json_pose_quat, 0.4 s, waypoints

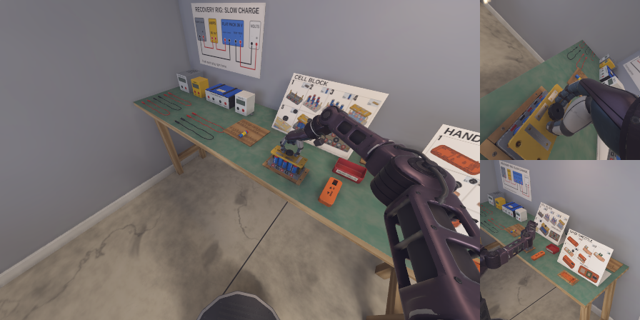R 647 -104 96, 0 0 -100, 42 91 0, 36, tips 12 15 105, 20 64 105, 5 63 106, -8 34 55, -18 33 50. Base. Camera 133 11 527, 70 12 -70, 17 -99 0
{"arm": {"position": [0.647, -0.104, 0.096], "rotation": [0.001, -0.216, -0.976, 0.002], "gripper": 0.036, "thumb": [0.012, 0.015, 0.105], "index": [0.020, 0.064, 0.105], "middle": [0.005, 0.063, 0.106], "ring": [-0.008, 0.034, 0.055], "little": [-0.018, 0.033, 0.050]}, "base": [0.000, 0.000, 0.000]}

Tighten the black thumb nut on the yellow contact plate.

{"arm": {"position": [0.646, -0.103, 0.095], "rotation": [0.000, -0.145, -0.989, 0.002], "gripper": 0.011, "thumb": [0.013, 0.023, 0.104], "index": [0.020, 0.057, 0.105], "middle": [0.005, 0.056, 0.106], "little": [-0.018, 0.033, 0.049]}}
